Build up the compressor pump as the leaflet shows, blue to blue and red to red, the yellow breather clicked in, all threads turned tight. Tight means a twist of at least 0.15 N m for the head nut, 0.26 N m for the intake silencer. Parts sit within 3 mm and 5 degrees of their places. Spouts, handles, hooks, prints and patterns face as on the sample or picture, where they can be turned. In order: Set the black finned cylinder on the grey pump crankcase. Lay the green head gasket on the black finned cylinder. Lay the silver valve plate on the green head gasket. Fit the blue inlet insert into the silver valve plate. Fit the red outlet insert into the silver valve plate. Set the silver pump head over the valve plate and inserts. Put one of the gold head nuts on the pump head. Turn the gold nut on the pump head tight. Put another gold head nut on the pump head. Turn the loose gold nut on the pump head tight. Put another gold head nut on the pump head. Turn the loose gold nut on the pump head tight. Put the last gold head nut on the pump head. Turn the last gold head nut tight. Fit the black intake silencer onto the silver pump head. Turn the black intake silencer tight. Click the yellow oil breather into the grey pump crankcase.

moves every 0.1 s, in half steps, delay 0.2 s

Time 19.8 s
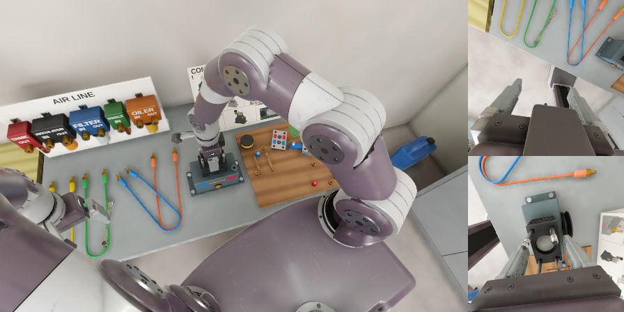C561 R482687350500600500472500596070e510568329 L416650283500600500585500553094e452537259

R516432507
R530446515
R550472529
R570496541499498499500
R581518549
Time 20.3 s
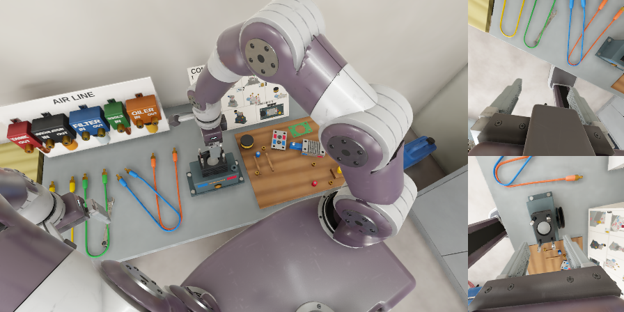C561 R485668352500600501472499596067e518555325 L416650283500600500585500553094e452537259

R585532550
R585538550500498500500
R584540549
R582538550501498499500
R584540552501498499500
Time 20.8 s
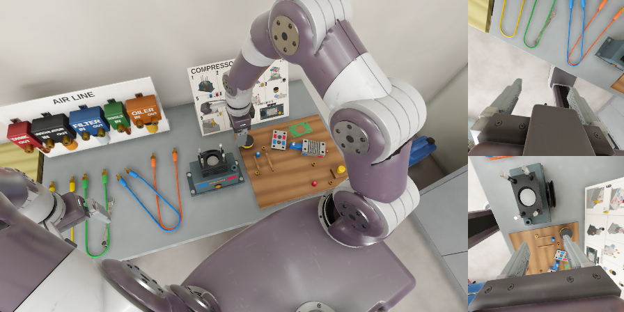C561 R505673365500600499471501596067e528556336 L416650283500600500585500553094e452537259

R585540550
R585540550501498499500
R585540550
R584540552501498499500
R584540552
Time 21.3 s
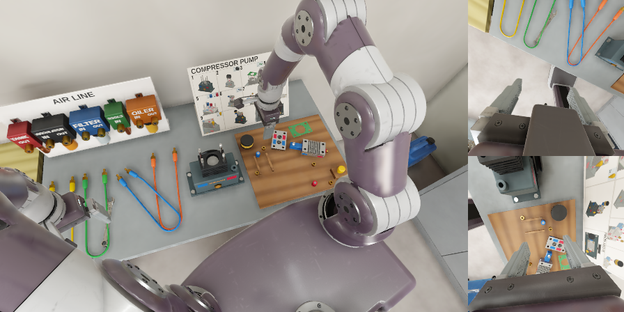C561 R527684379500600499469501595067e540565348 L416650283500600500585500553094e452537259

R582540550501498499500
R584540549
R584540552
R584540552503498500500
R581540549
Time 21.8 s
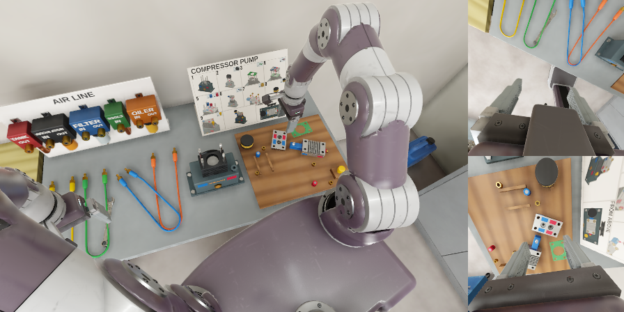C561 R549695393500600499467501595067e554577359 L416649283500600500585500553094e452537259

R571538542501498499500
R558538535
R535538521
R514534508
R503520500
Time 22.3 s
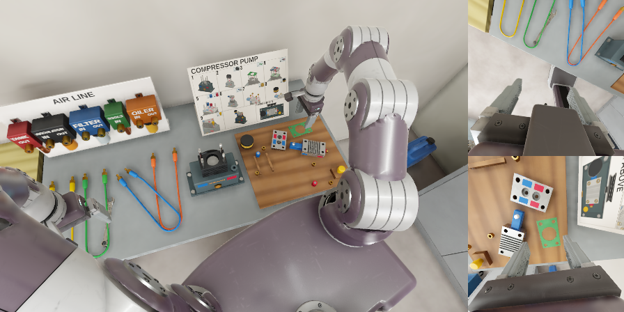C561 R569706406500600499466501594067e567592365 L416649283499600500585500553094e452537259

hold
hold
hold
hold
R497516500
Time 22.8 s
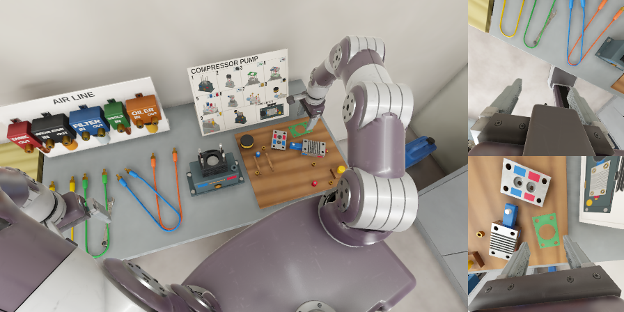C561 R571711407500600500466500594067e568597365 L416649283499600500585500553094e452537259

R496534501
R494544500500498500500
R496546499
R496538499
R497528497503500500500
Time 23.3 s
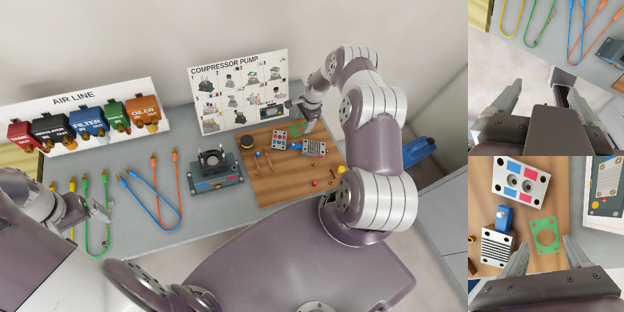C561 R570718407500600499465501594067e568604366 L416649283499600500585500553094e452537259

R500520497
R501514499
R500506500
hold
R500500497500500500485
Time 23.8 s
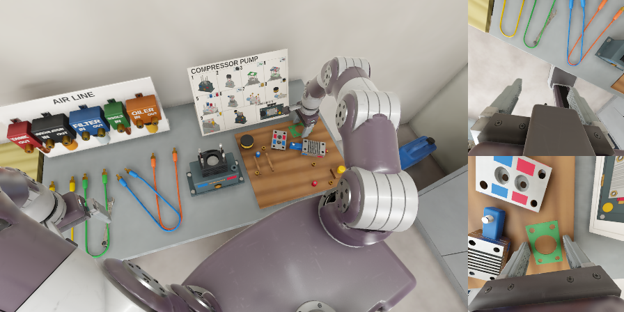C561 R570725407500600500465500594066e568611366 L416649283499600500585500553094e452537259

hold
hold
hold
hold
hold
R500500497
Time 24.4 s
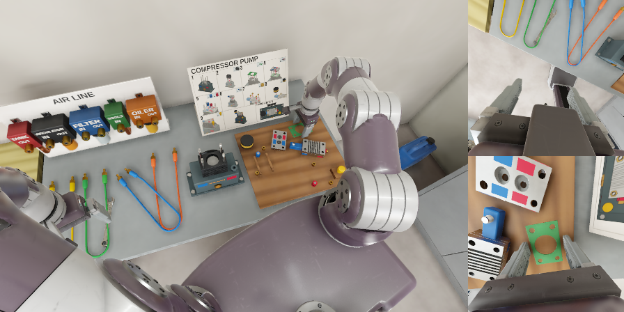C561 R570725407500600500465500594066e568611366 L416649283499600500585500553094e452537259

R500500497500500500497
hold
hold
hold
hold
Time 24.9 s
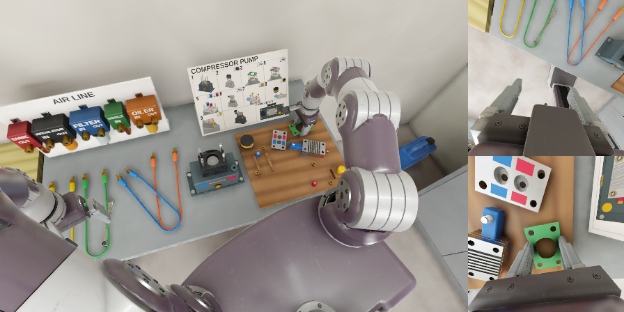C561 R570725408500600501465499594049e568611366 L416649283499600500585500553094e452537259

R500482497
R499462496
R493442493500500500503
R483434486
R463436475
R443444461499502499497
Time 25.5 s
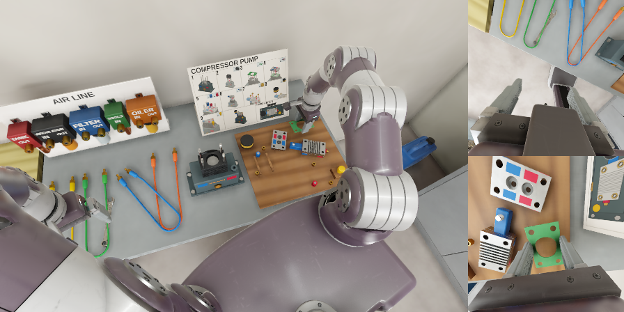C561 R568716407500600501465499594053e567604366 L416649283499600500585501553094e452537259

R429448452
R423452447
R422454445499502501500
R422452445
R423452447499502501500
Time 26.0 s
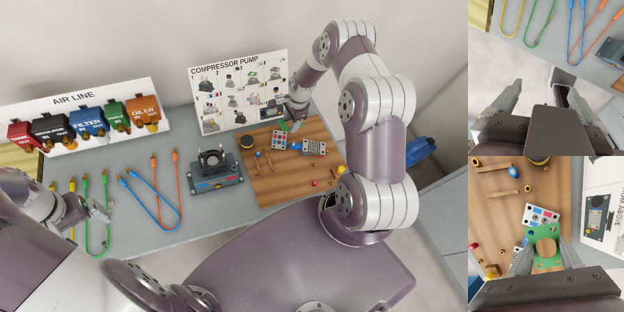C561 R552702395501600501466500594050e557585362 L416650283499600500585501553094e452537259

R423454447
R422454445499502501500
R422452445
R422452445499502501500
R422454445499502501500
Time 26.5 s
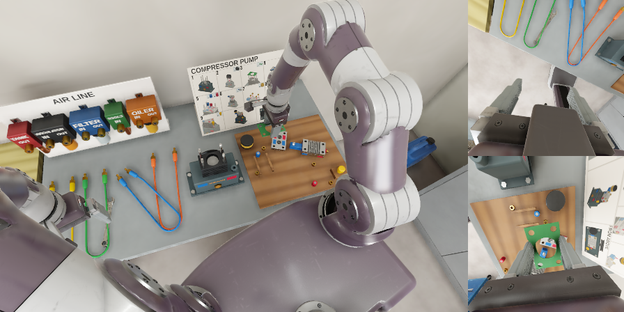C561 R531690381501600501468499595050e543571352 L416650283499600500585501553094e452537259

R423454447499502501500
R423454447499502501500
R420452447
R420452447499502501500
R422458445
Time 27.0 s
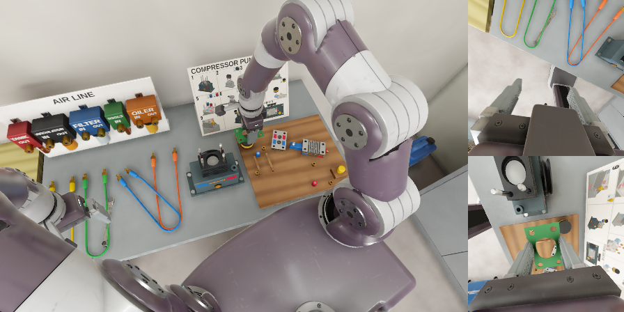C561 R510677367501600501469499595050e531560339 L416650283499600500585500553094e452537259

R422466445499502501500
R429480452
R442494459499502501500
R460510472
R479518485
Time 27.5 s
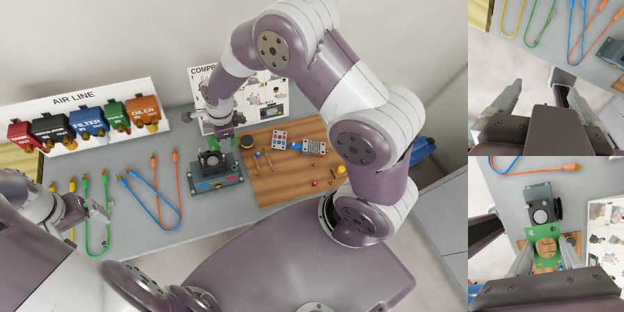C561 R490669353500600501471500596050e521555327 L416650283500600500585500553094e452537259

R493514493
hold
hold
hold
hold
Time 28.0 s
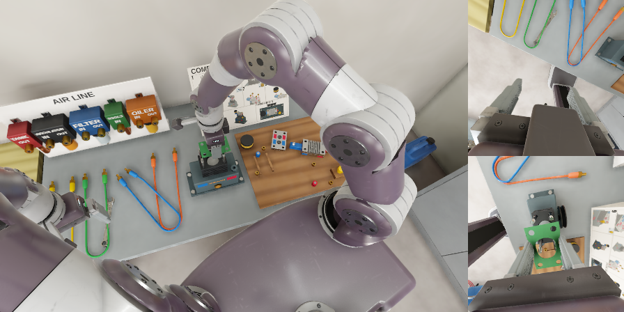C561 R485672350500600500471500596050e517557326 L416650283500600500585500553094e452537259

R491510497
R484520496
R489522494
R494518497500502500500
R500518497
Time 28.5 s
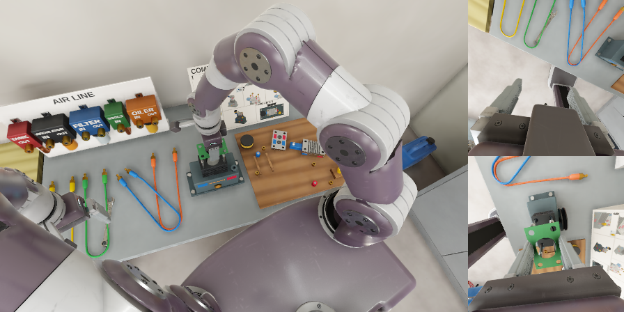C561 R483675350500600500471500596050e515560326 L416650283500600500585500553094e452537259

R501518499
R503524500
R503530500
R503534500
R501534499
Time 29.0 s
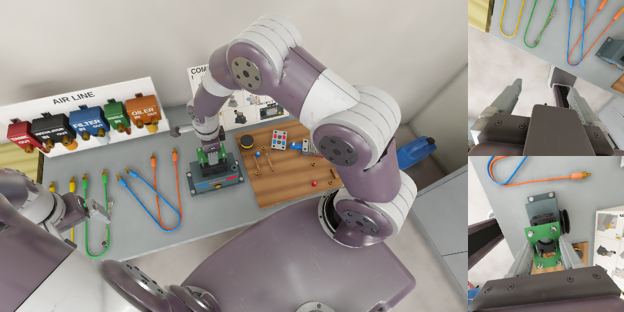C561 R482681350500600500472500596050e512564327 L416650283500600500585500553094e452537259

R501526499
R501514499
R503506500
hold
hold
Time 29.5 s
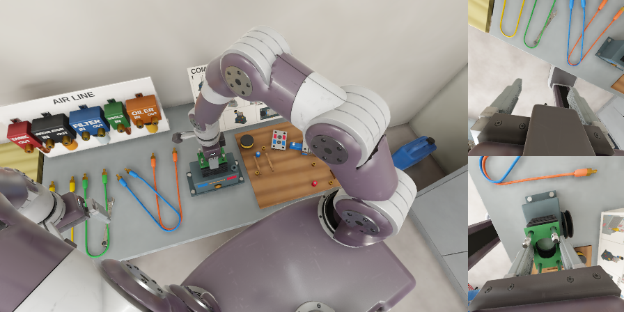C561 R482688350500600500472500596050e510570329 L416650283500600500585500553094e452537259

hold
R501498499500500500520
hold
hold
hold
R503486500
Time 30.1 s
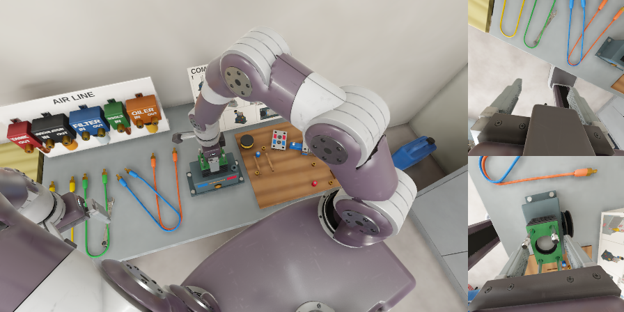C561 R482689350501600500472500596070e510570329 L416650283500600500585500553094e452537259

R503466500
R504446499
R504430499
R507424501500498500500
R516428507500494500500
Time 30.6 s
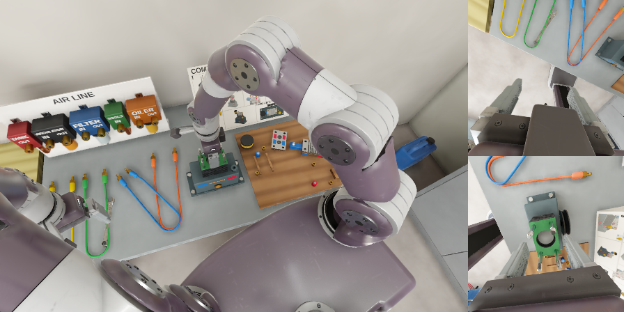C561 R482680350500600500472500596070e512565328 L416650283500600500585500553094e452537259

R531448520500486500503
R553476535499478499500
R570506546499470499500
R575528552500466500500
R577542550500464500500
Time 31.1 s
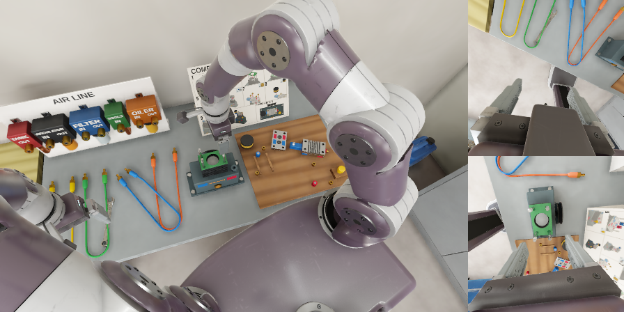C561 R490667355500600500460500592073e521554326 L416650283500600500585500553094e452537259

R575548549501462499500
R575550549501462499500
R575552552501464499500
R575552552500464500500
R577552550500462500500
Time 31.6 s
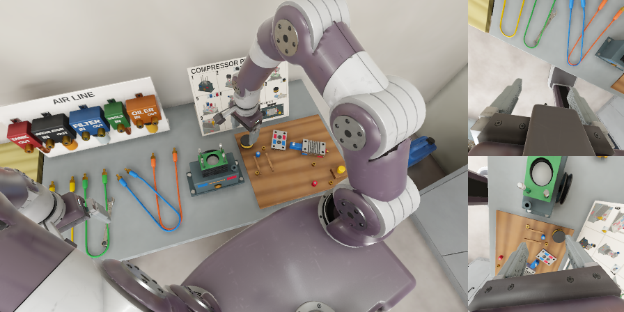C561 R510679370500600500431500572073e529560339 L416650283500600500585500553094e452537259

R577552550501462499500
R577552550503462500500
R574552550503462500500
R574552550501464499500
R571550548501466499500
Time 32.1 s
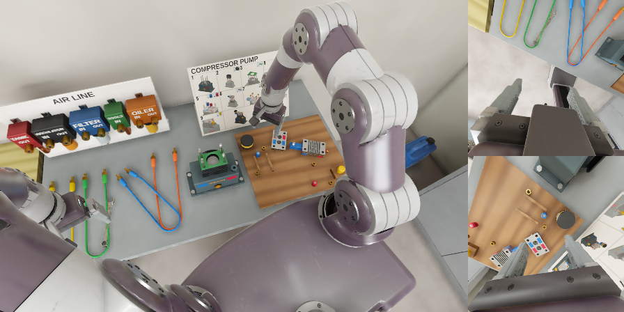C561 R531694384500600500410500544073e540573352 L416649283500600500585500553094e452537259

R564550543503468500500
R548548531503476500500
R524542515501488499500
R507528504501496499500
R503512500
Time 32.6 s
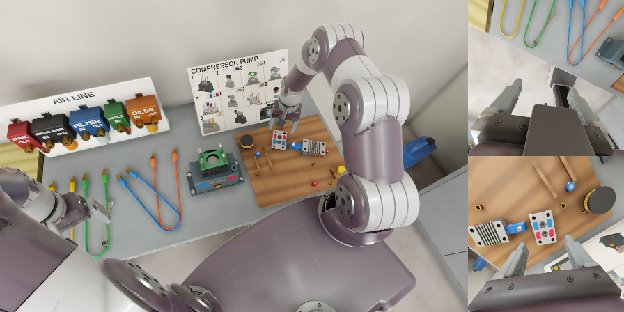C561 R546707395500600500402500518073e552587361 L416649283499600500585500553094e452537259

R501502499
hold
hold
R500512497
R499526496
R499536496
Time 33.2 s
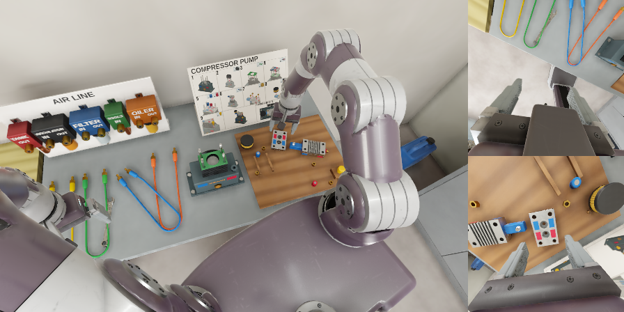C561 R547710396500600500401500517073e552591362 L416649283499600500585500553094e452537259

R500540494
R501536496
R500530497
R500524497
R500520497
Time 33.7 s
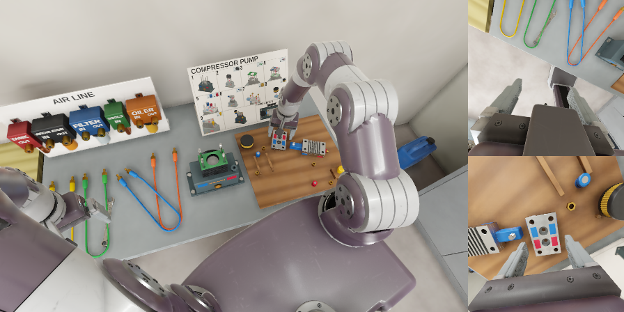C561 R546720395500600500401500517073e552600363 L416649283499600500585500553094e452537259

R501510499
R501502499
hold
R500498497500500500460
R500498497500500500460
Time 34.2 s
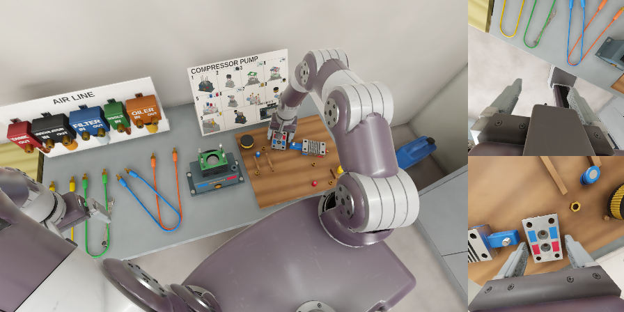C561 R546724395500600500401500517073e552604364 L416649283499600500585500553094e452537259

R500498497500500500460
R501498499500500500490
R501498499500500500490
R501498499500500500490
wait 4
R499478499
R499458499
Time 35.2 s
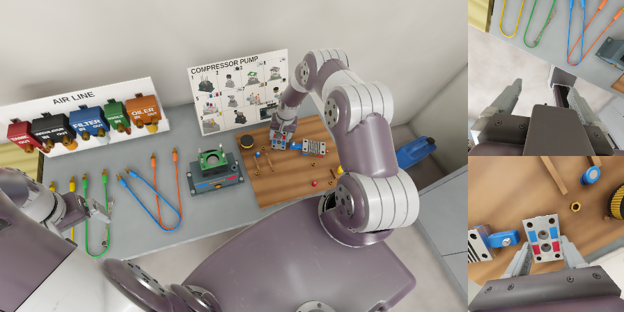C561 R547724395500600500401500517057e552604364 L416649283499600500585500553094e452537259

R494440494500504500500
R487430487500508500500
R470424476500518500500
R455424464500528500500
R445426457499534501500
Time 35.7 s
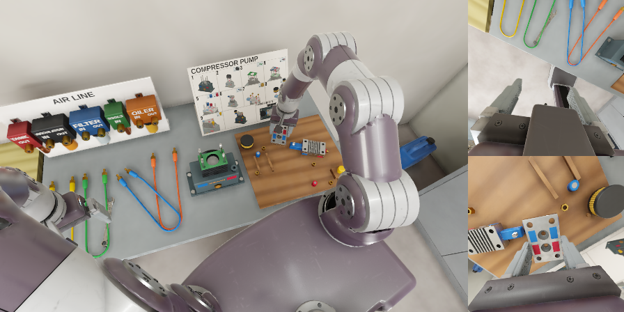C561 R544711393500600501402500521057e551593362 L416649283499600500585501553094e452537259

R440428452497536500500
R437428452497536500500
R437428452499538501500
R437428452500538500500
R440428452500538500500
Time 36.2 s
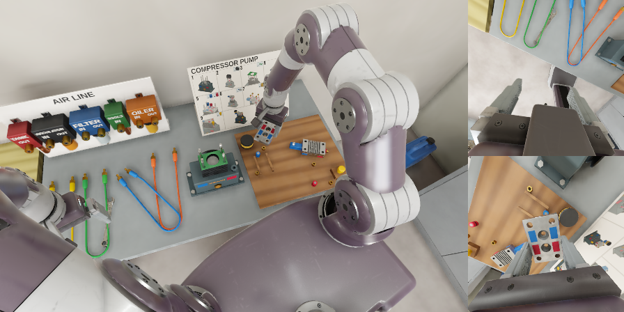C561 R529691382500600501414500551057e541573353 L416650283500600500585500553094e452537259

R440428452499538501500
R437428452499538501500
R436436451499536501500
R433446448499536501500
R428464445499538501500
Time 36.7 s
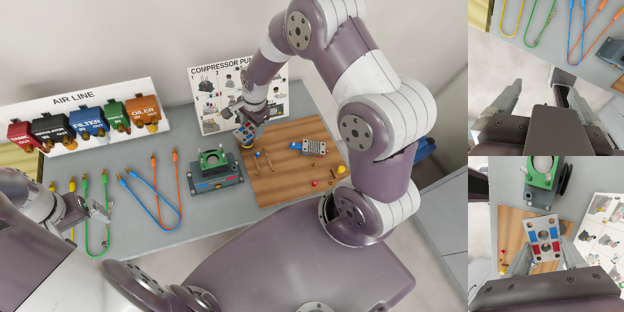C561 R512672369501600501437500578057e533558338 L416650283500600500585500553094e452537259

R425480443500538500500
R429490447500534500500
R439498454499528501500
R459510468499518501500
R477518483500510503500
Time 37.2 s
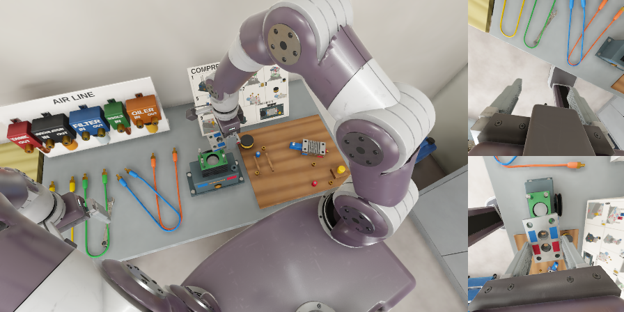C561 R493666355501600501465500594057e524553327 L416650283500600500585500553094e452537259

R493514493
R500504497
hold
hold
R490506496
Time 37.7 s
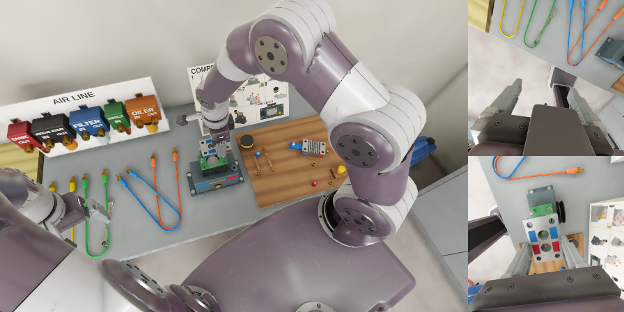C561 R489669351500600500472500596057e520555325 L416650283500600500585500553094e452537259

R480516494
R483520494
R493518496
R500516497
R501514499
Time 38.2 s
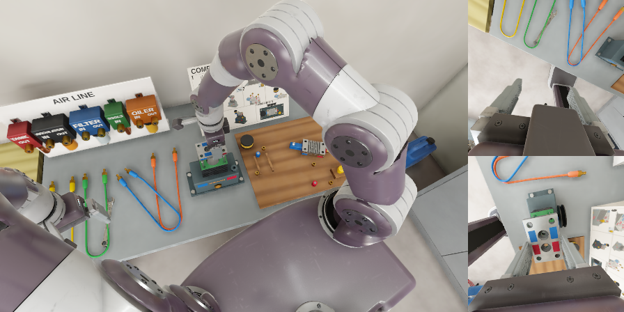C561 R485673351501600500471500596057e517558325 L415650283500600500585500553094e452537259

R503516500
R503520500
R503520500
R501516499
R503510497
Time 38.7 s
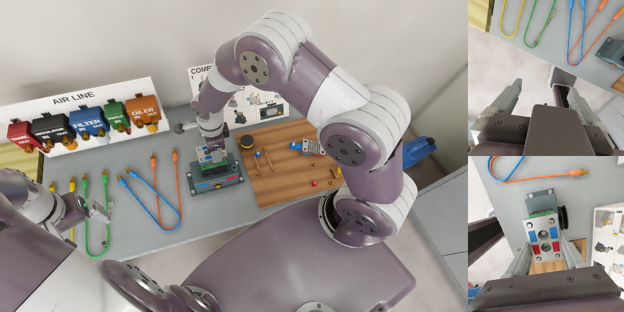C561 R485678351500600500471500596057e515561327 L416650283500600500585500553094e452537259

hold
hold
hold
R503510500
R503524500
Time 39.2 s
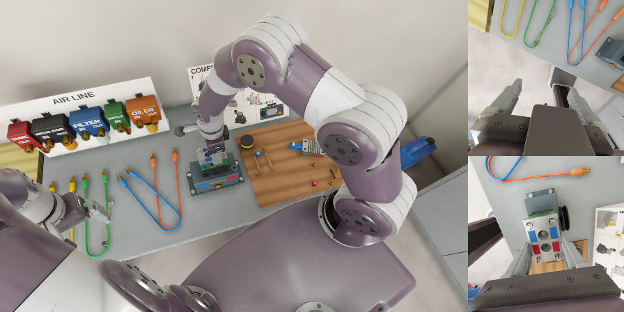C561 R485680350500600500471500596057e514563328 L416650283500600500585500553094e452537259

R501528499
R501524499
R501518499
R501512499
hold
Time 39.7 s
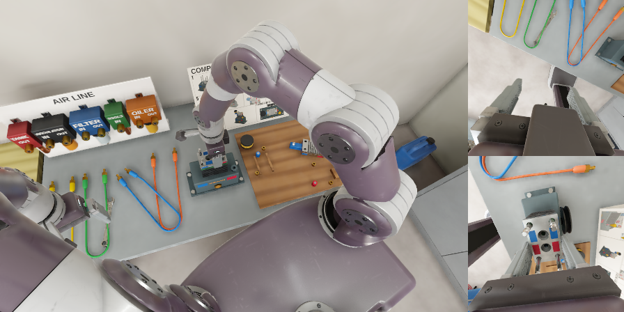C561 R485687350500600500472500596057e512568329 L416650283500600500585500553094e452537259

hold
R503500500500500500500
hold
hold
R501500499500500500513
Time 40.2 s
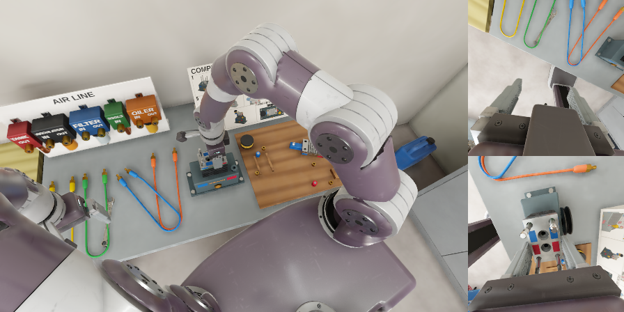C561 R485688351500600500472500596057e512569330 L416650283500600500585500553094e452537259

hold
hold
hold
R504496499
R504480499
